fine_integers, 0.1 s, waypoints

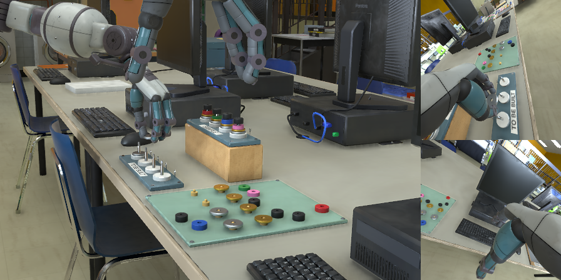R 585 -420 342, 0 0 -100, 100 0 0, 119, tips 21 -14 152, 30 130 154, 6 130 155. L 602 307 97, 1 1 -100, -62 78 0, 31, tips 21 -31 153, 34 -82 155, 9 -82 155. Base. Camera 459 -1159 428, 19 95 -23, 98 -20 1
58477,-41959,34227,-22209,-22202,-20,11900,2128,-1356,15192,2994,12957,15361,575,13025,15452,60212,30744,9701,-10360,29574,64,3087,2105,-3094,15340,3369,-8237,15504,919,-8205,15473,0,0,0

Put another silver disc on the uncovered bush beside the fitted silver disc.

58538,-41939,34208,-22217,-22200,17,11900,2125,-1353,15192,2996,12954,15362,572,13023,15453,59404,33328,9801,-10765,29440,81,1675,2222,-3872,15199,3304,-7857,15439,913,-7956,15404,19,-47,0
